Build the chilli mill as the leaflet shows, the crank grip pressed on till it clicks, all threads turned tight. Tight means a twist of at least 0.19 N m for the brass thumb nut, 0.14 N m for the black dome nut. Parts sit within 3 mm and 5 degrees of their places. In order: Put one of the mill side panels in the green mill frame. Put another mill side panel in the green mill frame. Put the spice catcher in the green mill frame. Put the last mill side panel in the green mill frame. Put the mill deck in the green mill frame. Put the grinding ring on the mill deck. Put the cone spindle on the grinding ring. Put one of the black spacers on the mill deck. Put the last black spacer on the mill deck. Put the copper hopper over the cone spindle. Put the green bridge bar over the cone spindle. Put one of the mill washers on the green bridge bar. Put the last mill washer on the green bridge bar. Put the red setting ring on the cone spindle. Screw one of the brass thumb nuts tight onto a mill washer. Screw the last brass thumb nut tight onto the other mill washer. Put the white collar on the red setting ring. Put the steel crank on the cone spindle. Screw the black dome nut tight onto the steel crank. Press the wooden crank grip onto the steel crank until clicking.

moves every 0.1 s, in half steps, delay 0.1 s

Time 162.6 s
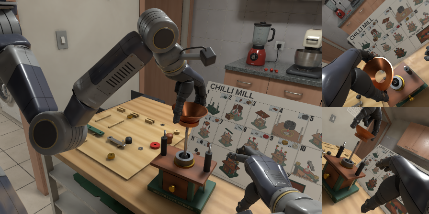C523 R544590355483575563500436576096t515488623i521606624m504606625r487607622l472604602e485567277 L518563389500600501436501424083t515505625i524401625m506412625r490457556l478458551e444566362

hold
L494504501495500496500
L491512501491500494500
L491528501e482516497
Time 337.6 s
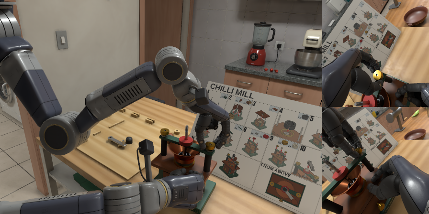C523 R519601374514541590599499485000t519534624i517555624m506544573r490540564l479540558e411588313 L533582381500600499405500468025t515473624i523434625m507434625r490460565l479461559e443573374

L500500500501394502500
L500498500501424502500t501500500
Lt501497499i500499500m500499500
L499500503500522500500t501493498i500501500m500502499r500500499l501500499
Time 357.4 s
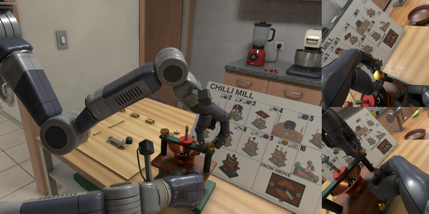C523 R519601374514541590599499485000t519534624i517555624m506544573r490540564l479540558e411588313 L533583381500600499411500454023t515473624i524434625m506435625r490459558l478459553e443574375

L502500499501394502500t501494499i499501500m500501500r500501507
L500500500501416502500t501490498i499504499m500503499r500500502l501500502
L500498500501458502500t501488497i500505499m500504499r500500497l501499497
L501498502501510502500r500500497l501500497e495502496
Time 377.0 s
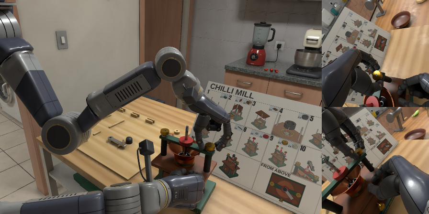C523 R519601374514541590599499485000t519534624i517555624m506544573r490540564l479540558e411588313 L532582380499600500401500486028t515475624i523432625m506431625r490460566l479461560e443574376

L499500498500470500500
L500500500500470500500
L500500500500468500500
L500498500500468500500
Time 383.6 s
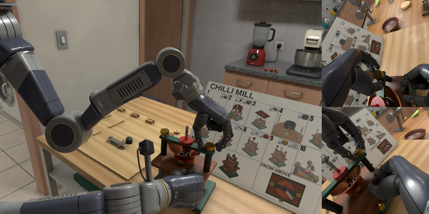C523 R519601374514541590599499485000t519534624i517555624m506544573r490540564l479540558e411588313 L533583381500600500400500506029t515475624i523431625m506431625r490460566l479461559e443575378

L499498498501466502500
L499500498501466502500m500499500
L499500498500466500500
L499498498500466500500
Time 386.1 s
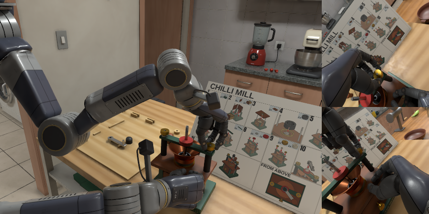C523 R519601374514541590599499485000t519535624i517555624m506544573r490540564l479540558e411588313 L532583381499600501412500452009t514467623i525438625m503448622r490460561l479461555e443573372

L503498498500542500500
L503498498499550498500t505463481i498527488m502509495r500499497l500500498
L503498498499550498500i502529487l500499498
L504498495500550500500t501463481m502506497r500499498
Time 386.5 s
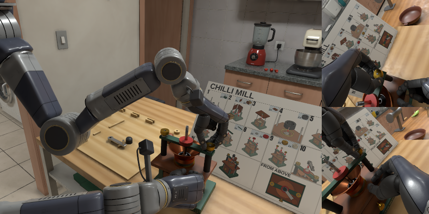C523 R519601374514541590599499485000t519535624i517555624m506544573r490540564l479540558e411588313 L532583381500600501402500480009t519467623i518436626m504450621r490460559l479460553e443574375

L505498492500548500500m501503498l500499499
L504498491499532498500t497463481m501502499r499499499l500499499
hold
hold
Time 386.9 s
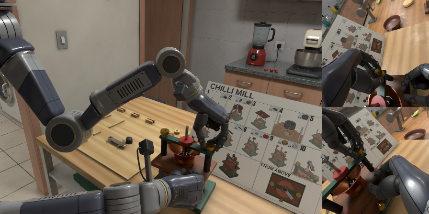C523 R519601374514541590599499485000t519534624i517555624m506544573r490540564l479540558e411588313 L532583382500600501400500506009t520467623i525436626m505451621r490459557l478458551e444575379

L501498490498504501500t497463481m500502499r500499499
hold
L503498489500504500500
L501500497500500500500
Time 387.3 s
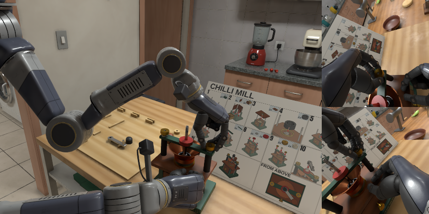C523 R519601374514541590599499485000t519534624i517555624m506544573r490540564l479540558e411588313 L532583382499600500400499506009t519467623i525436626m505451622r490458556l478458551e444575379

Lt497463481m500501500r500499499
L501500497
hold
L500500500500500500500
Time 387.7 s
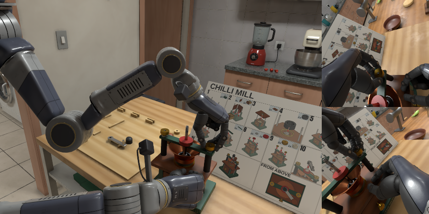C523 R519601374514541590599499485000t519534624i517555624m506544573r490540564l479540558e411588313 L532583382499600500400499505009t517467623i525436626m505450622r490457556l478458551e444575379

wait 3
Lt499465483m500501500
Lt498482494i497514496
Lt500501500i500499500m500500499
Lt500501500i500498500m500498500
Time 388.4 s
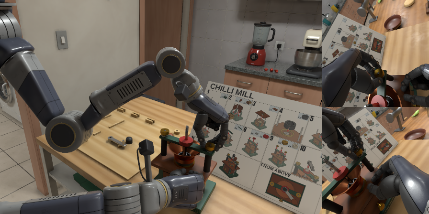C523 R519601374514541590599499485000t519534624i517555624m506544573r490540564l479540558e411588313 L532583382500600500400500504010t517468624i525436626m505450622r490457556l478458551e444575379

Lt500502499i500497499m500497500
Lt499503500i500497500m500495501
Lt499508500i500493500m500484502r500502502l500501502
Lt498507501i499495500m501480503r500501504l501502503
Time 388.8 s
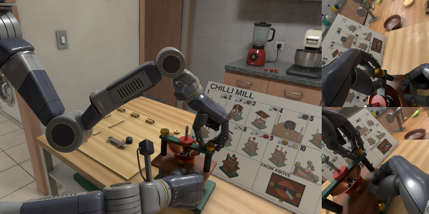C523 R519601374514541590599499485000t519534624i517555624m506544573r490540564l479540558e411588313 L532583382499600500400499505017t517471623i526432626m505447622r490457556l478458551e444575379

Lt499504500i498499499m501480502r500503505l501502506
Lt499501500m501493501r500501506l500500504
Li499502500m500500501l500500503
Lr500500504l500500502
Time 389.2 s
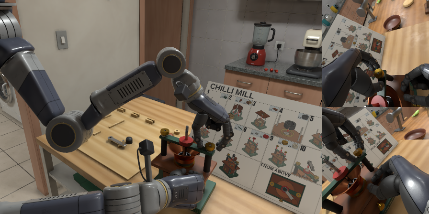C523 R519601374514541590599499485000t519534624i517555624m506544573r490540564l479540558e411588313 L532583382499600500400499505033t516476624i524429625m506427625r490460562l478460557e444575379

Lm500502500r500500502
Lt500500501r500500502l500500501
Ll500500501
Lr500500501
L499480498500502500500
L498452492l501501501
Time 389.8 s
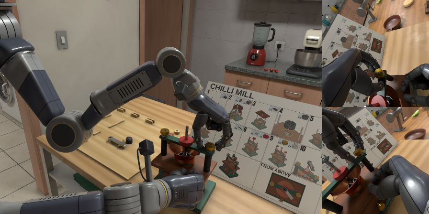C523 R519601374514541590599499485000t519534624i517555624m506544573r490540564l479540558e411588313 L532583382499600500400499505032t515477625i524430626m506430625r490460566l478460559e444575379

L488432500500496500500
L473430514500490500500
R497512502i498506501 L456446532500482500500
R497502502t496496501i498508502m500500501r500500501 L438472545500476500500
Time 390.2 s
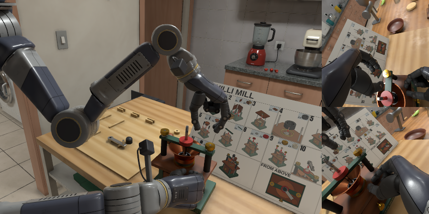C523 R519601374514541590599499485000t519534624i517555624m506544573r490540564l479540558e411588313 L528568383500600500400500500032t515477625i524430626m506430625r490460566l479461560e448570378

R497494495t497494501i498510502l500500501 L428498554500476500500
R495488484m500500501r500500502 L421516558500478500500
R495484473499498498500t498495500i499507501r500500501 L416526559500478500500
R496480463497492495500t499498500i499502500 L415530557501478502500
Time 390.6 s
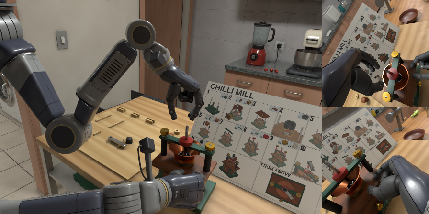C523 R519600372513542590599500486010t516529625i515564626m506544574r490540566l478539559e410588314 L513569395501600500402501483032t515477625i524430626m506430625r490460566l479461560e442576380

R503482467492486491500 L416530559501478502500
R514488480489478486500 L418530557499480503500
R520492490485472483500 L420532556499480503500
R521494492485472483500 L421532558500478500500
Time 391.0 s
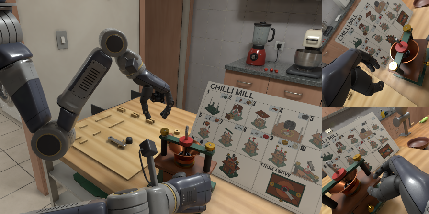C523 R520597366505548588600491499012t515528625i515565626m506544574r490540566l478540559e415591307 L494575408500600500406500467032t515477625i524430626m506430625r490460566l479461560e429585385

R519494493487472482500 L421530558500478500500
R517492494486472481500 L418528557501480502500
R517492494486474481500 L418528557501480502500
R517494494487474482500 L420528556500480500500
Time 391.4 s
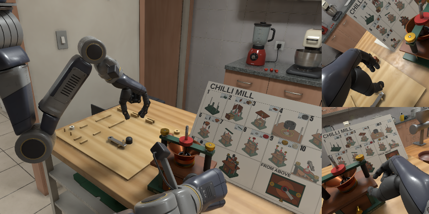C523 R524596365495556582596480519012t515528625i515565626m506544574r490540566l478540559e431593293 L479581420500600500412500453032t515477625i524430626m506430625r490460566l479461560e414591389

R517494494485472483500 L420530556500478500500
R519494493484472482500 L418530557500478500500
R517494494487472482500e569476453 L418530557500480500500
R516492492487474482500 L420530556501480502500
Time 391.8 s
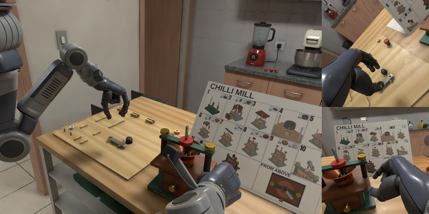C523 R528595363487567573586471542012t515528625i515565626m506544574r490540566l478540559e446591281 L461588433500600500420500440032t515477625i524430626m506430625r490460566l479461560e394593393

R516492492490474480500 L420528556501478502500e412484498
R516494492498472478500 L420528556500478500500e417478490
R516496492504472476500 L421528558502480499500e429478480
R518494491505474478500 L418530557500478500500
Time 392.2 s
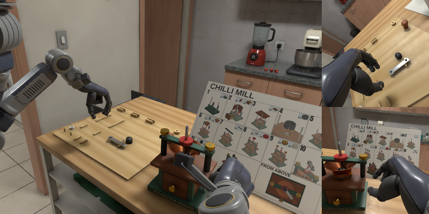C523 R533594361483574565567460562012t515528625i515565626m506544574r490540566l478540559e459585275 L441595447500600500433500426032t515477625i524430626m506430625r490460566l479461560e375590392

R518494491505474478500 L420530556500478500500
R518494491504472476500 L420530556500480500500
R516496492504472476500 L418530557501480502500
R516496492504472476500 L419528559503478501500
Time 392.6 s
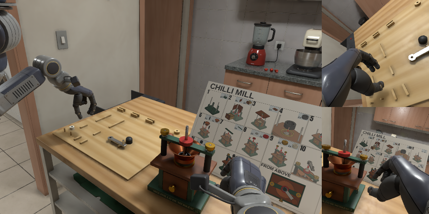C523 R537593360482574564548449572012t515528625i515565626m506544574r490540566l478540559e467581274 L426601458500600499444500417032t515477625i524430626m506430625r490460566l479461560e366586385

R516496492504472476500 L422528557502480499500e499498491
R516494492505474478500 L426526552500482500500
R516494492504474479500 L437522543500484500500
R514494492504476479500 L452516532500486500500
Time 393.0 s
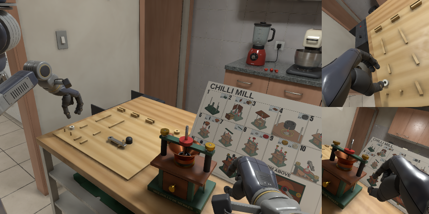C523 R541592358482575563519440577012t515528625i515565626m506544574r490540566l478540559e477575276 L407608472500600500458500409032t515477625i524430626m506430625r490460566l479461560e366586383

R512496493504480483500 L472510520
R509498495502486487500 L488504507
R503496498500492493500
R499498498501496497500
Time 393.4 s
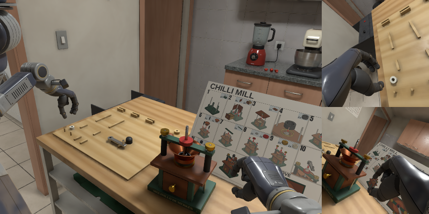C523 R544591357482576562502437578012t515528625i515565626m506544574r490540566l478540559e484570279 L402610476500600499463500407032t515477625i524430626m506430625r490460566l479461560e368587384

L499498498
hold
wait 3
R498500497
R500500496
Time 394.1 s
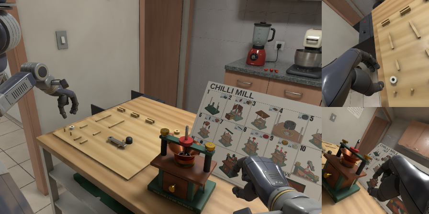C523 R544591357482576562500437577012t515528625i515565626m506544574r490540566l478540559e485569279 L402610476500600500463500407032t515477625i524430626m506430625r490460566l479461560e368587384

hold
hold
L499502498500498500500
L506520487502496499500
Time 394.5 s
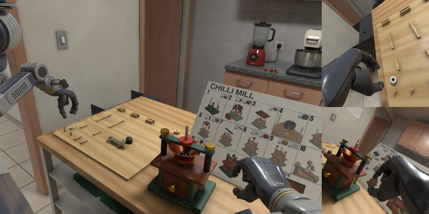C523 R544592356482576562501437577012t515528625i515565626m506544574r490540566l478540559e485569279 L402610476500600500463500407032t515477625i524430626m506430625r490460566l479461560e368587384

L514538477502496499500
L514544477500496500500
L512542481t500495500i500505500m500504500
L507534489500498500500t500494500i500506500
